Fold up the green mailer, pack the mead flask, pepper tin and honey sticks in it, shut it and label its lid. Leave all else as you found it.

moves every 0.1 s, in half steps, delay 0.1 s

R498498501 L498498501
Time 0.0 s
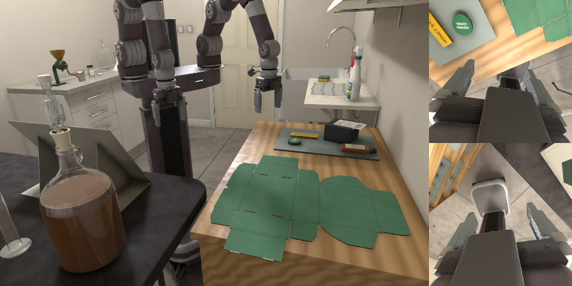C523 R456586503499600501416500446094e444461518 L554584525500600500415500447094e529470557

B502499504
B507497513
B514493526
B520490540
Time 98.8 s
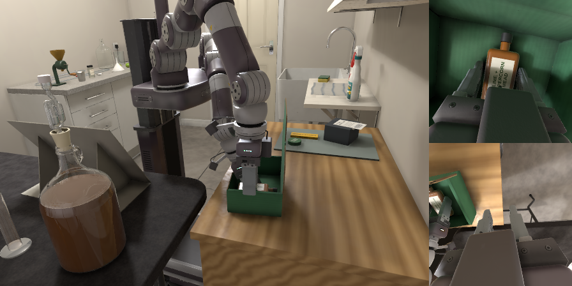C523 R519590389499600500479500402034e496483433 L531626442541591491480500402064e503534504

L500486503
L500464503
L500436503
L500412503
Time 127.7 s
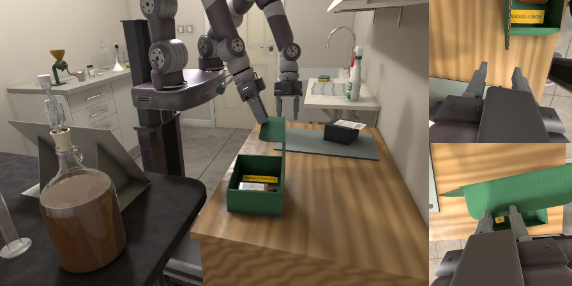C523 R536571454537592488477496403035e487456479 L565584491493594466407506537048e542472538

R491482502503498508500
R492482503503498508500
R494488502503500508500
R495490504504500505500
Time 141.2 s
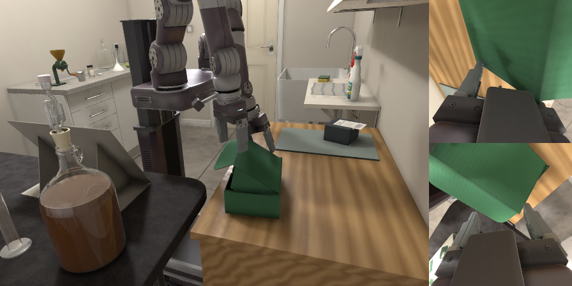C523 R512582435504600503564499423082e493461457 L541606470532594487421534550063e515491510

R510502546497436502500
R509500541497440502500
R508500537497448502500
R508500530497458502500
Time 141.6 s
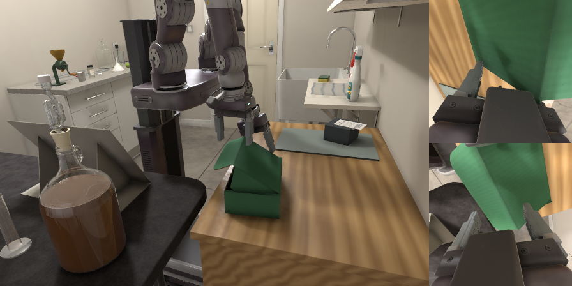C523 R514582444501600501592499461082e496460462 L541606470532594487421534550063e515491510

R504500522498470501500
R503500513500484500500
R502498503
hold
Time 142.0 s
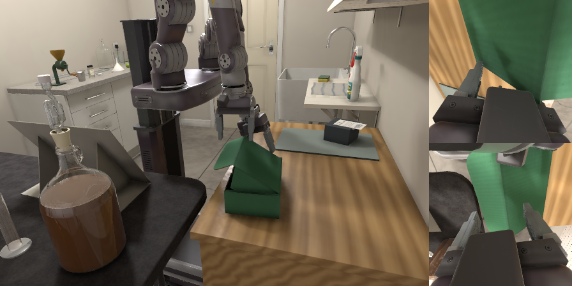C523 R514582448500600500598500480082e497459464 L541606470532594487421534550063e515491510

hold
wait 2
R501500502
hold
R501500502
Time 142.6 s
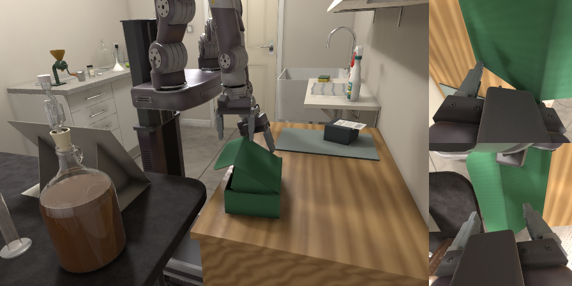C523 R515583448500600500598500479082e497459464 L541606470532594487421534550063e515491510

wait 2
R498512501499502496500
R498526501497504490500
R497532500497504487500
R493530498496504485500
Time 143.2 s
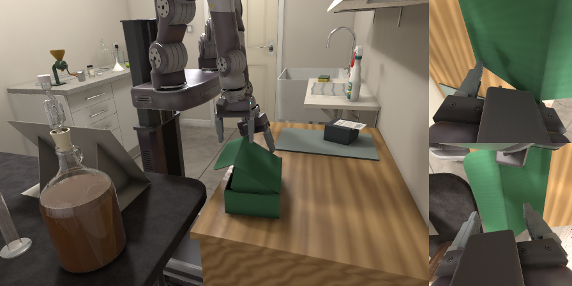C523 R514586448505600499597495478082e497463461 L541606470532594487421534550063e515491510

R494530499496502488500
R500526503
R507526502
R513530500
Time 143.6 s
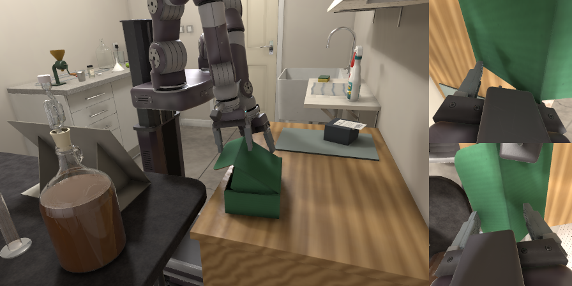C523 R514593447512599497596488476082e494470463 L541606470532594487421534550063e515491510

R516532498
R519528498e510530497 Le501510494
R523522497e512524499
R525518496e518520497
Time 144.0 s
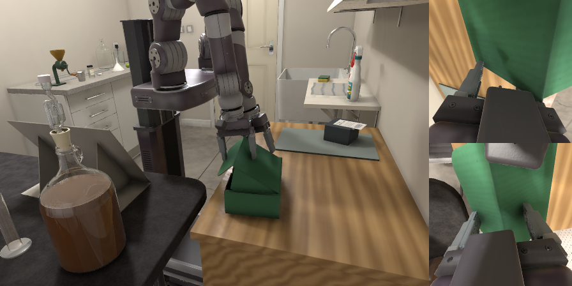C523 R518600446511599497596488476082e497476462 L541606470532594487421534550062e515491510

R529516495e519518495
R532512493e521516494 L502510503502500499500
R524512495498500494500e494522509 Le501508494
R510514497495500484500
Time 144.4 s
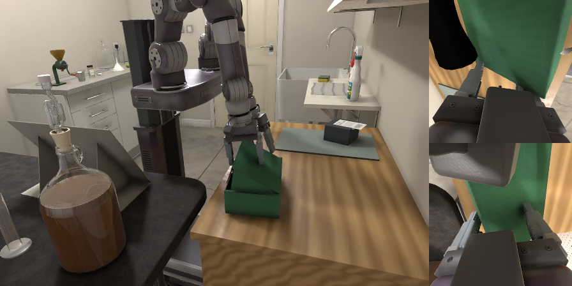C523 R523603445511599497596488476083e500480462 L541606470531594487420533550062e515491510

R498514501495500481500
R491512504496500485500
R491510504
hold
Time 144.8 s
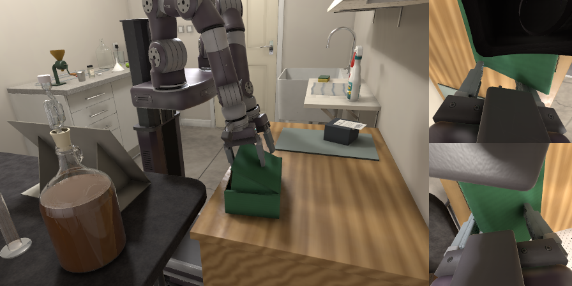C523 R523606445523597494594476477083e489487469 L541606470531594487420533550062e515491510

hold
hold
hold
hold
R497506502505500516505e541490474 Le499510496
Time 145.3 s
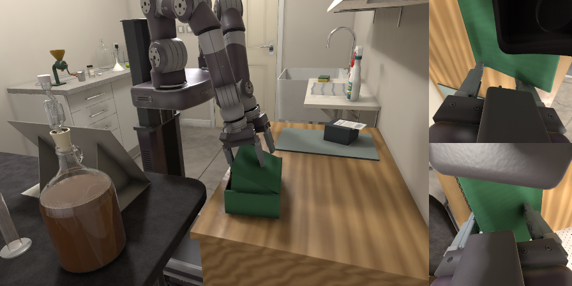C523 R523606445522597495595477477083e488488469 L541606470531594487420533550062e515491510

R497510502508500530504 L501508502
R492512506505500526500 L500502503500500500500
R483512508504500515500 L498492504
R480510510 L495470514
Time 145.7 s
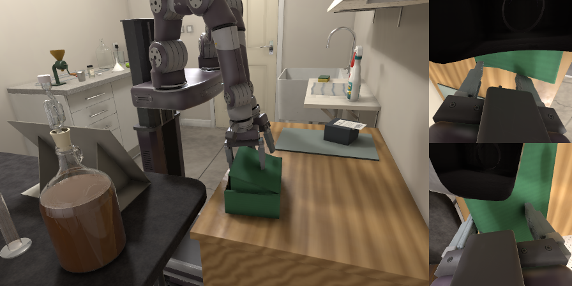C523 R522607445509600498597491476088e500484461 L541606470531594488420533550063e515490510

R480512510502500506500 L496448528499496498500
R483512508503500510500 L507442555499488496500
R490512507504500515500 L522450581502480493500
R495518506503500518500 L537454590504474492500
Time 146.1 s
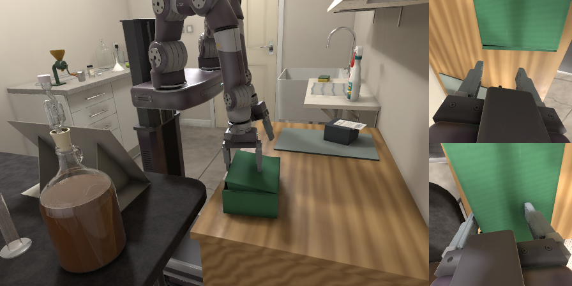C523 R520609445504600499597496476087e504484459 L542595482534593490417535543063e515479516

R496520505503500518500e538518484 L544454590503472490500
Re526514488 L550456588503472490500
R496504505502500506500 L554456584503472490500
R495494504 L556456583503470490500
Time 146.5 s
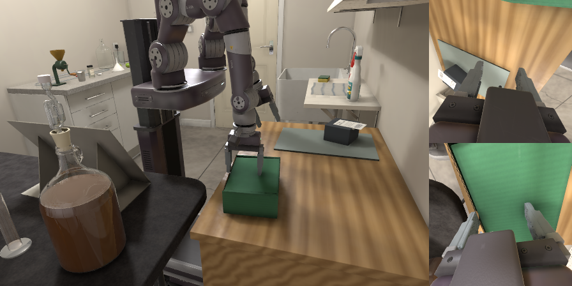C523 R520610445497600501597503476087e508485456 L553586500541591499412540527063e519469525

R495480504 L558456582503470490500
R496458505 L558456582501470489500
R498444504 L556456583503468488500
R498448504 L557456585504468489500
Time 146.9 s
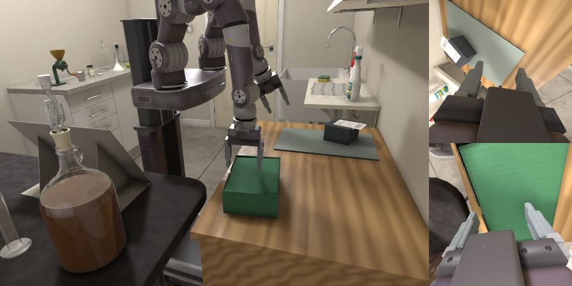C523 R520603446496600501597504476087e505479459 L565577518547588511411546507063e524463536

R498462504 L558456582503470490500
R498480501 L559456581501470489500
L558458582504470489500
R498498501 L553460575503472490500
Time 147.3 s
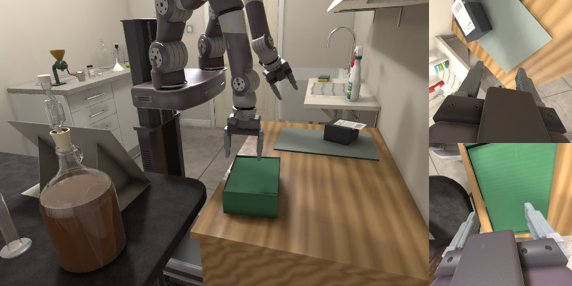C523 R519598446496600501597505476087e503475461 L578568535549584523415552489063e529458546

L544464564503476490500
L535470552502482493500
L525478536501486494500
L516486521
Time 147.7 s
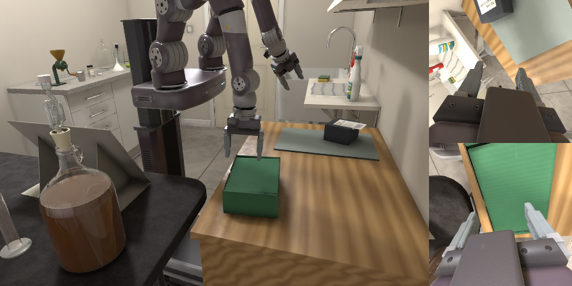C523 R519598446495600501597505476087e503475461 L586562546548582530420556478063e531455552

hold
hold
hold
hold
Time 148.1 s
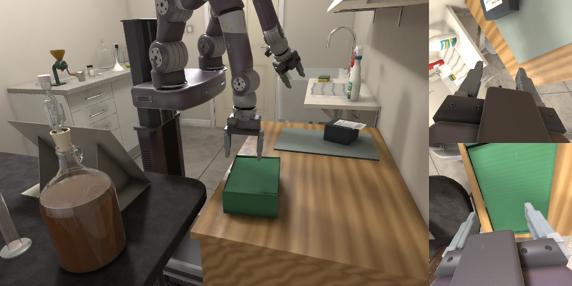C523 R519598446495600501597505476087e503475461 L586561547549582531421556477063e531455553

hold
L498500501
R497498502
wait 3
R490474507499502498460 L498500501500500500463
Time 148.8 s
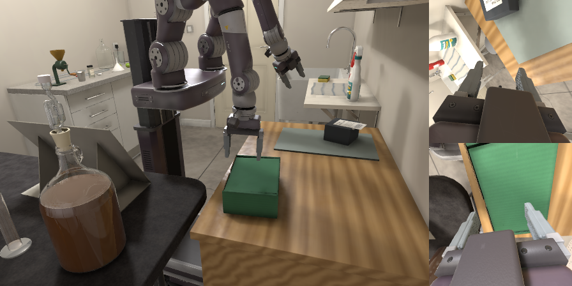C523 R519598446495600501597505476087e503475461 L586561547549582531421556477063e531455553

R481446512499506498460
R473428518499510498460 L497498502
R470420520500512497460
R469416522500512497460
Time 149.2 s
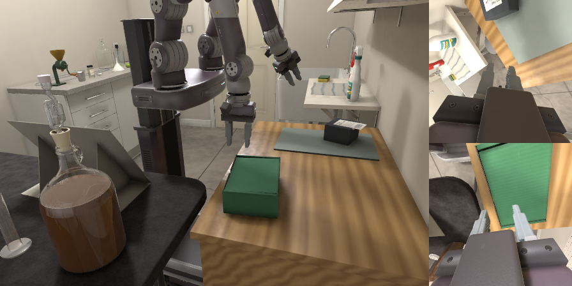C523 R514583449498600500595502470014e493463468 L586561547549582531421556477026e531455552

R470416520499510498486
R472416519500510500500
R472420519502510499500e439456552
R473432518502510499500e450460541 Le502496499
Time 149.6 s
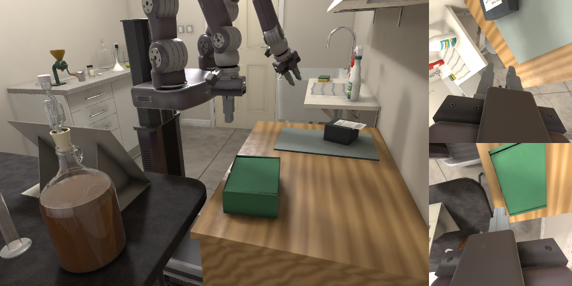C523 R508566453500600500593500462000e478452480 L586561547549582531421556477026e531455552

R478448514500508500500e463472534
R489470509e477488520
Re495494504 Le498500501
hold
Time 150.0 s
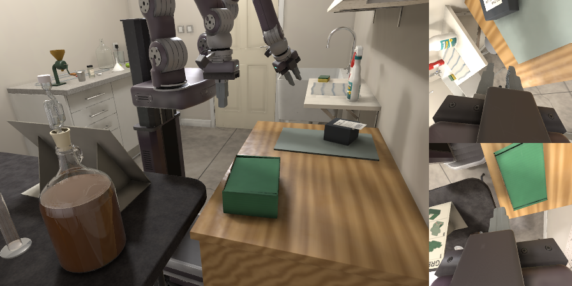C523 R506558454500600500591500459000e473448485 L586561547549582531421556477026e531455552

hold
B499500499
B495502493
B488506480
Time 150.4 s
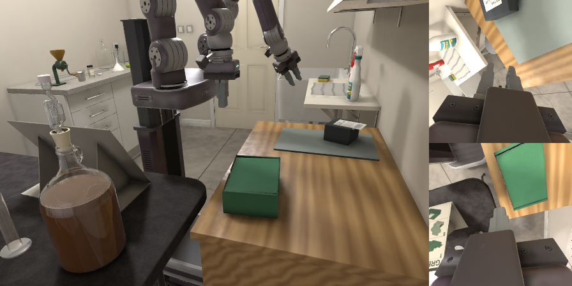C523 R504559454499600500591501458000e472448485 L586562546549582531420556478026e531455552

B480511466
B472516453
B465519442
B460522434
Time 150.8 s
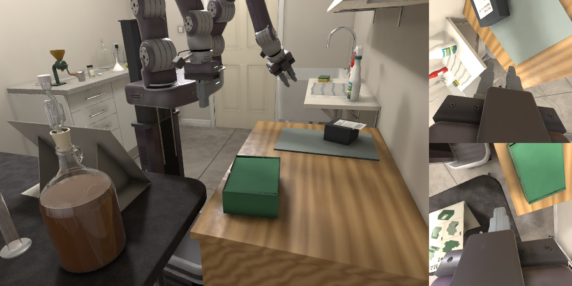C523 R484559460500600500585500447000e456448496 L577561540553582524418556489026e523455554

B458524429
L501500502 B457525427
B457524428
B459523432
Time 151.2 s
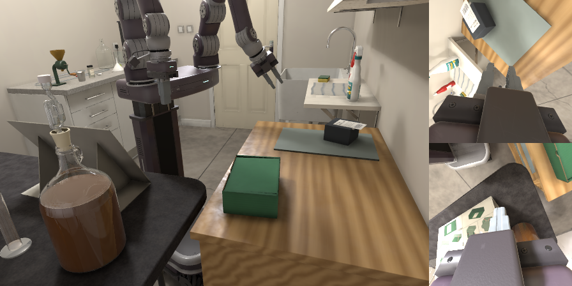C523 R453559476500600500571500429000e433448517 L561561534557581512418556507026e512455559

B464520439
B469517448
B476513460
B484508473
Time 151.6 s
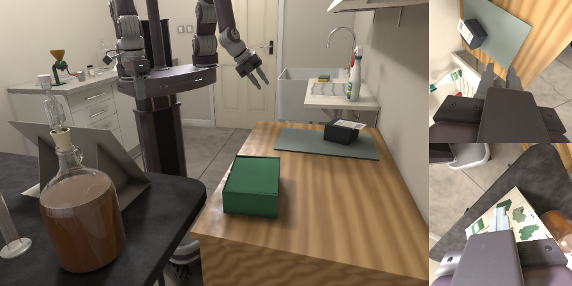C523 R433558493500600500559500419000e420448535 L548561533558581502420556520026e504455564

B493503487
B500501494
B505501489
B509502477
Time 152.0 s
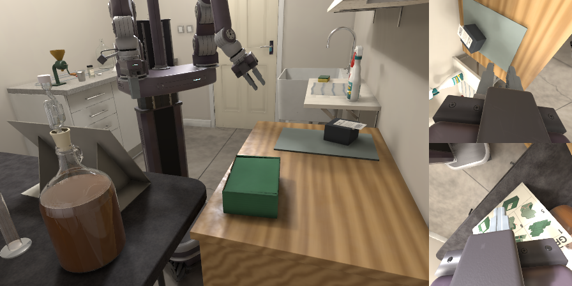C523 R429558494500600500555500417000e418448537 L547561530558581500421556523026e503455563

B513503466
B516503456
B518503447
B521504440
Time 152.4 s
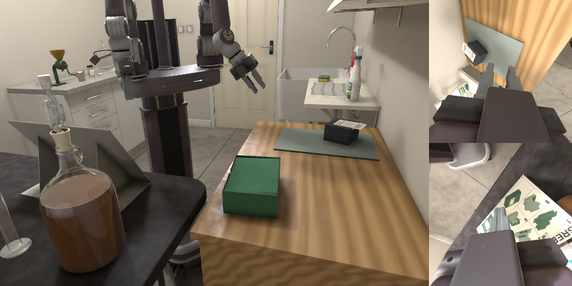C523 R422558492500600500544500410000e416448536 L543561512557582493424556533026e504455551

B524504434
B526504428
B527505424
B527505422
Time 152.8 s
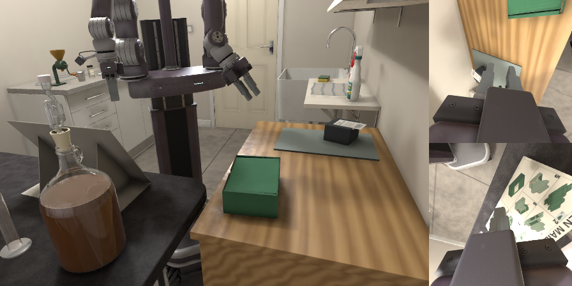C523 R409559491500600500524500403000e413448535 L532561485555582481433556548026e502455531

B528504421
B528504422
B527505424
B525505429
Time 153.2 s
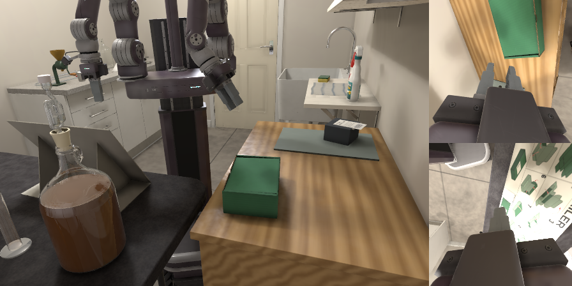C523 R395559493500600500501500400000e409448535 L512561458549582469446556563026e495455510

R501498504 B524504433
B521503440
B518503447
B515503456
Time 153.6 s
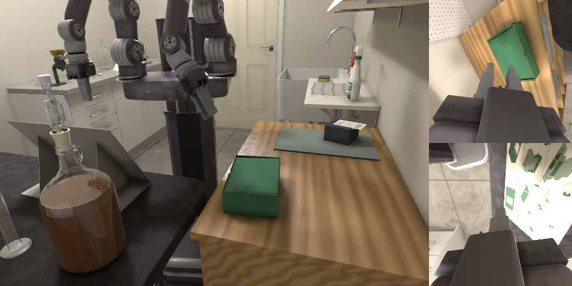C523 R384559497500600500482500402000e406448536 L493561440542582460459556572026e485455495

B512503466
B509502476
B505501487
hold
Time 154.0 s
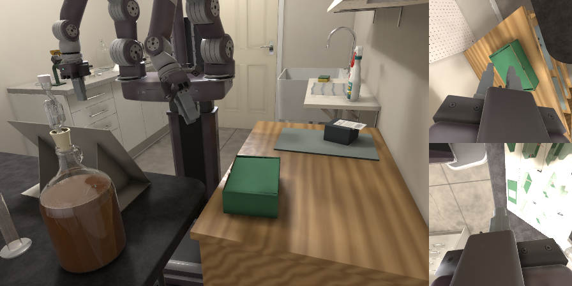C523 R380559499500600500474500403000e405448536 L484561434539582457465556575026e481455490

hold
hold
hold
hold
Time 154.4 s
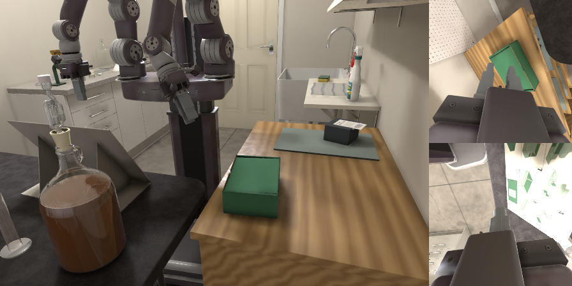C523 R380558499500600500474500403000e405448536 L484561435539582457465556575026e481455490

hold
L506498498500498500500
L521498489499492498500
L544498472495484496500
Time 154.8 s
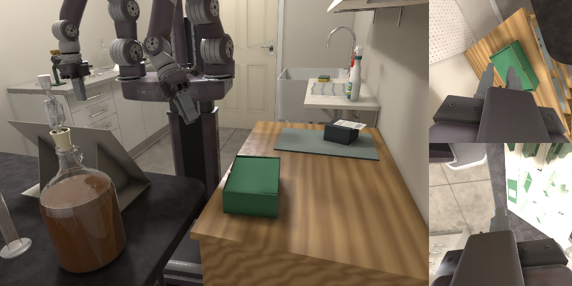C523 R380559499500600500474500403000e405448536 L486561433540581458463557574026e481456489

L570496456492474493500
L597496446491466492500
L627496443490458490500
L661496447487450487500
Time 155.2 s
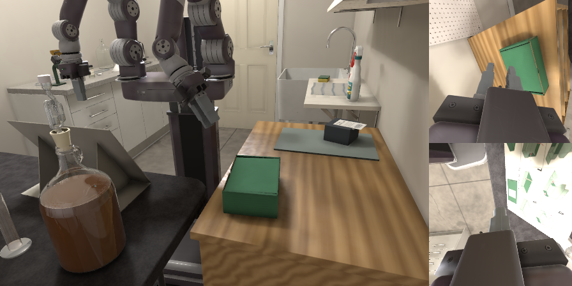C523 R380559499500600500474500403000e405448536 L506561422554577465450563559026e488460479

L692496458487442483500
L717496480487436480500
L737496510489432479500
L751496545490430477500
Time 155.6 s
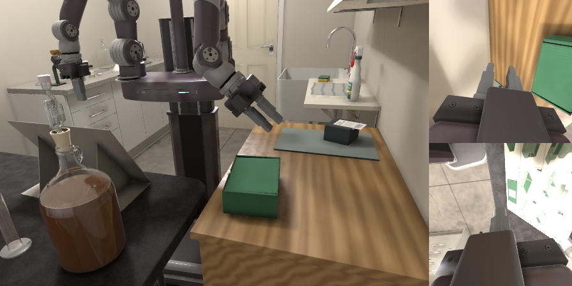C523 R380559499500600500474500403000e405448536 L552561417574566490438574527026e507469466

L752498582493426475500
L745498619495424474500
L725498652497426472500
L697498679501430474500
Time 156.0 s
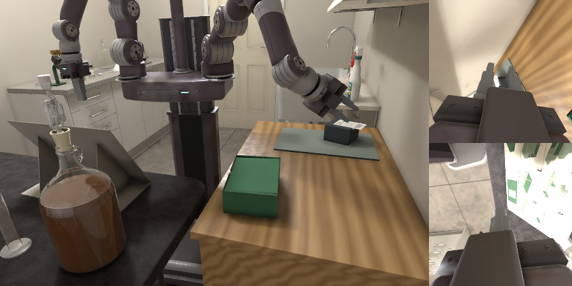C523 R380558499500600500474500403000e405448536 L605561441579553532447584491026e536482465

L666500693502434476500
L631500697503438478500
L599500691505444481500
L570500673505452484500
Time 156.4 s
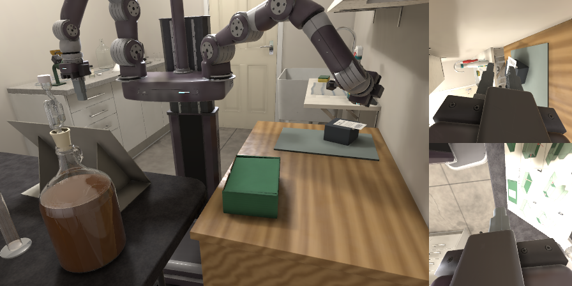C523 R381558499500600500474500403000e405448536 L635562482562541567468591473026e560493477

L546498646505460486500
L528498615506468491500
L515498582504478492500
L506498544504488495500
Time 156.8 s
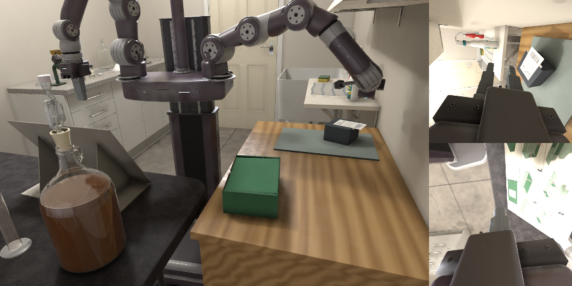C523 R381558499500600500474500403000e405448536 L643562509546535582483594470026e570498487

L499496516
hold
hold
hold
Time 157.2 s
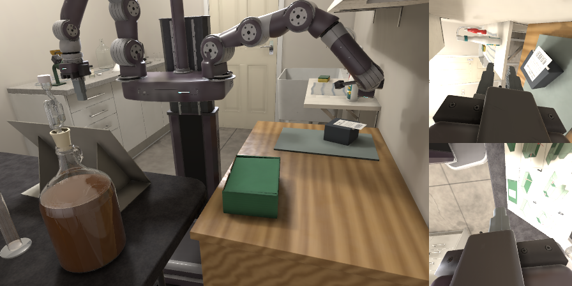C523 R380558499500600500474500403000e405448536 L643562510545534582483594470026e571499488

hold
hold
L497498500
L496498501
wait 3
R498504501 L497502500
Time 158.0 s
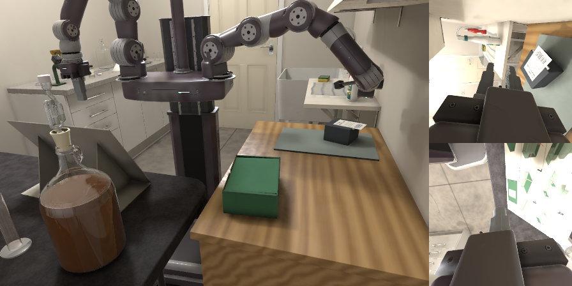C523 R380558499500600500474500403000e405448536 L643562509545534582483594470026e571499488

R498516501e500518500 L497514500e500518500
R498532501e502534503 L498530501e500534500
R498544501e500544500 L498542501e500544500
R498550501e495544494 L498548501e502548499
